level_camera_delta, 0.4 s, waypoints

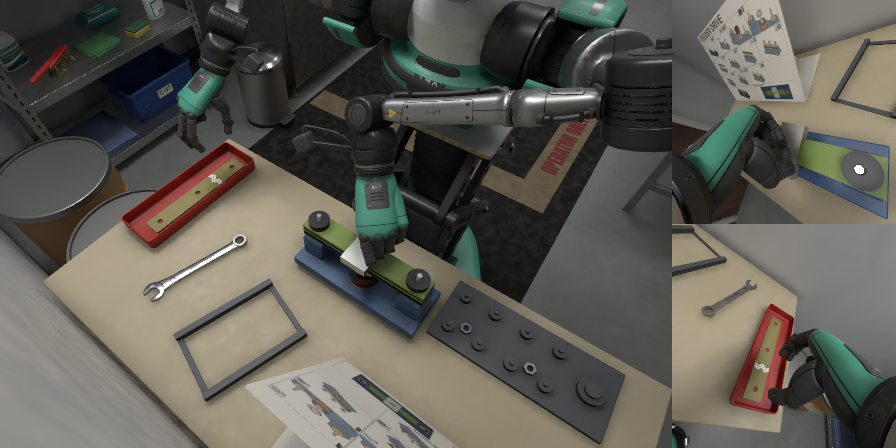R -273 589 669, 1 100 0, -75 1 -67, 54, tips 15 12 125, 24 81 125, 7 81 125, -10 40 66, -22 39 60. L 35 588 386, 1 100 1, -9 -1 100, 5, tips 17 -32 106, 18 -60 108, 7 -43 73, -10 -41 65, -21 -39 58. Base. Camera 1542, -2 80 60, 100 3 0

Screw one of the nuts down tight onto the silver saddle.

R500500500500500500499t500501500i500500500m500500500r500500499l500500500 L499500499500606501495t502486493i503515492m500500496r500500496l500500496 B500500500
